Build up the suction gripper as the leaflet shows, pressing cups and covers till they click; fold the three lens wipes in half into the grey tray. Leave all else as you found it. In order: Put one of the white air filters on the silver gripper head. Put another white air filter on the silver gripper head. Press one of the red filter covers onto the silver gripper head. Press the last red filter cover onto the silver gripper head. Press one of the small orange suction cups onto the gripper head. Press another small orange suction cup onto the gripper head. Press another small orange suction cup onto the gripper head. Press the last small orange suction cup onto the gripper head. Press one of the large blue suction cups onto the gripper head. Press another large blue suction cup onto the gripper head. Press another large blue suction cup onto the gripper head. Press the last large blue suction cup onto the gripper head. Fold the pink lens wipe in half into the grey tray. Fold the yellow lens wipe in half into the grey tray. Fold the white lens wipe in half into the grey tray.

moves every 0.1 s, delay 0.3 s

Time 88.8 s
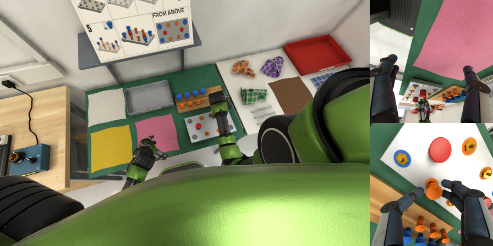C568 R547719354499599487458488410036t500475644i512528647m488526646e551656260 L464714297528594520442500582126t500575645i512426647m488426647e428644193 E485569

hold
R500495500
R500489500
R497482502
R493477506500499500500
R487478512501498500500
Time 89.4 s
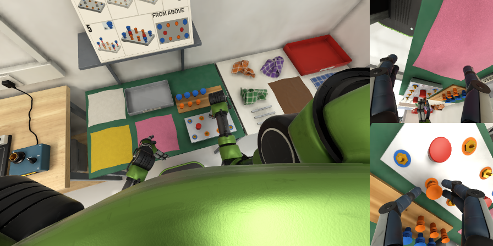C568 R547719354499599487458488410040t500471646i512528647m488528646e551656260 L464714297528594520442500582126t500575645i512426647m488426647e428644193 E485569

R481481518501497501500
R477488521501496501500
R474493524501495502500
R474497525502495502500
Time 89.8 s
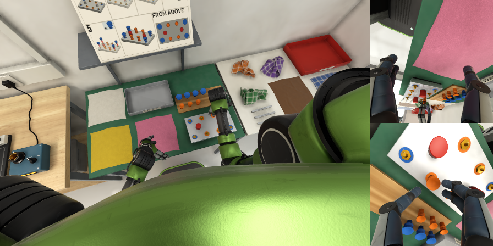C568 R545712356500599488459489410040t500471646i512528647m488528646e551656261 L464714297528594520442500582126t500575645i512426647m488426647e428644193 E485569

R473498525502495502500
R473501525502495501500
R473504524502496501500
R475508523502497501500
